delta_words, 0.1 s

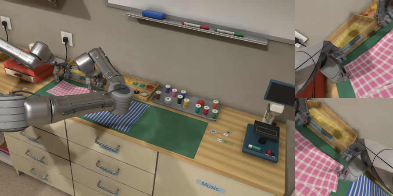R -241 810 1265, 0 100 -1, 31 1 95, 44, tips 14 21 134, 24 81 135, 6 81 135, -11 81 132. L -430 810 1342, 0 100 -1, -50 -1 -87, 44, tips 14 -21 134, 25 -81 135, 6 -81 135, -12 -81 131. Base. Camera 851, 4 56 83, 100 -7 0

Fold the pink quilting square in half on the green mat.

R left 6 up 14 near 12 tipnear 2 tipleft 1 open 1t500500500i500501500m500499500r500500500 L left 5 up 14 near 15 tipnear 2 tipleft 1t500500500i500500500m500500500r500500500 B500500500
